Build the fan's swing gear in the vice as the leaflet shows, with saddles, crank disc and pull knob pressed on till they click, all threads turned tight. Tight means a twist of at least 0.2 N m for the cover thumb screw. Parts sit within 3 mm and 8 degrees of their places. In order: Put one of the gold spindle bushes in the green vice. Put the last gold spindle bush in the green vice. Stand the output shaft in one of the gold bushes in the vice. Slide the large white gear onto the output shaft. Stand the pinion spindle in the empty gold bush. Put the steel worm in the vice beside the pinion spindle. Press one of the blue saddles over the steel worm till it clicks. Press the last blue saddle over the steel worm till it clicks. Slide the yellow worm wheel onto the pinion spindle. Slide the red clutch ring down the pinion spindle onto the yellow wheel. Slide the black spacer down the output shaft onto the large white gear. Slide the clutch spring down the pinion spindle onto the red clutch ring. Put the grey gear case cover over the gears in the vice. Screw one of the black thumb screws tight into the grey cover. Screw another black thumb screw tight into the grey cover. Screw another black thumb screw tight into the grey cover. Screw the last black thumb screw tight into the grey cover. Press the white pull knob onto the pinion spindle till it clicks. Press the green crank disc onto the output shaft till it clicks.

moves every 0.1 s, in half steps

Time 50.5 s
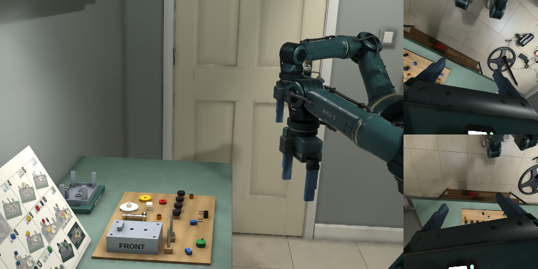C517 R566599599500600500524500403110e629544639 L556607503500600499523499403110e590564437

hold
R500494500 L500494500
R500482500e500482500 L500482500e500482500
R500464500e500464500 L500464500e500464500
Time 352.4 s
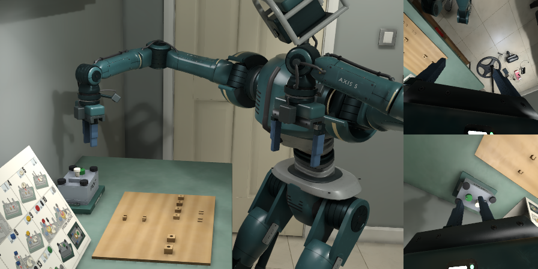C517 R417619611499600498563499422034e463558671 L554590508500600499559499419110e617559475

R522480505
hold
hold
hold
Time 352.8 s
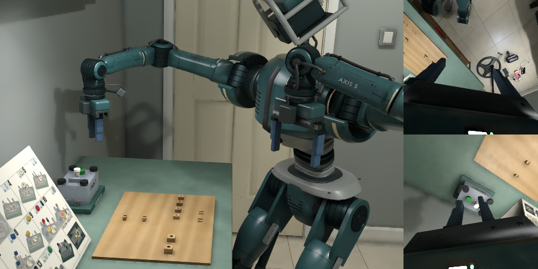C517 R420617612499600499563499422034e464557673 L554590508500600499559499419110e617559475

hold
R500500500
hold
hold
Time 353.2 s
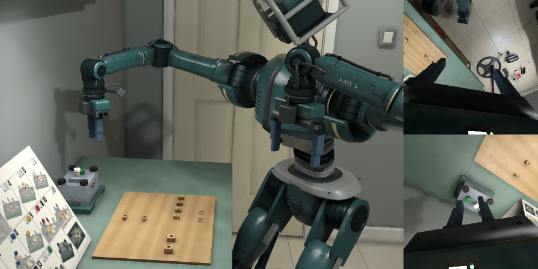C517 R420617612500600499563499422034e464557673 L554590508500600499559499419110e617559475

hold
hold
hold
hold
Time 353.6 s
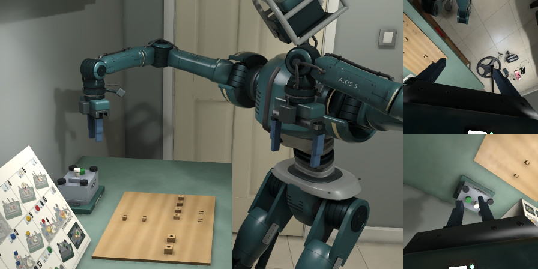C517 R420617612500600499563499422034e464557673 L554590508500600499559499419110e617559475

done
